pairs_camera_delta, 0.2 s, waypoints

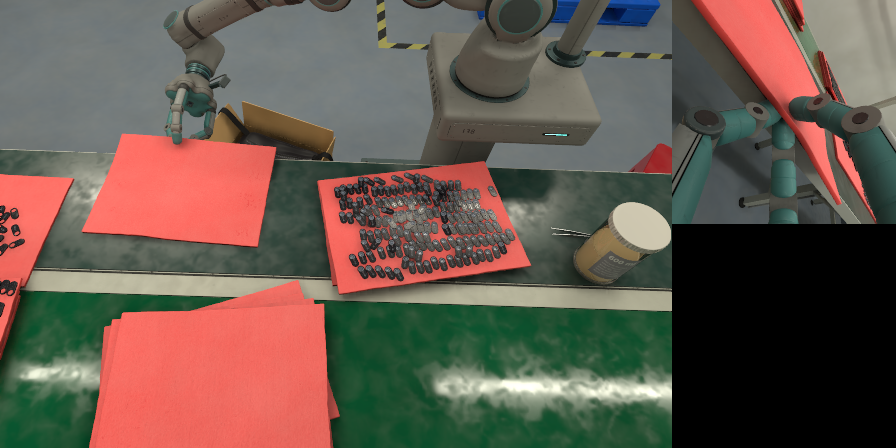R -361 -191 1018, -9 91 -41, -85 -28 -44, 6, tips 0 -13 178, 14 7 179, -8 4 179. Camera 791, 3 -53 -85

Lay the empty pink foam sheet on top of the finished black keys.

position x=+0 y=-10 z=-31 rotation rx=+0.6 ry=+0.0 rz=-0.2 grip=-3 thumb thumb_x=+0 thumb_y=+19 thumb_z=-12 index index_x=-27 index_y=-14 index_z=-19 middle middle_x=+24 middle_y=-13 middle_z=-19
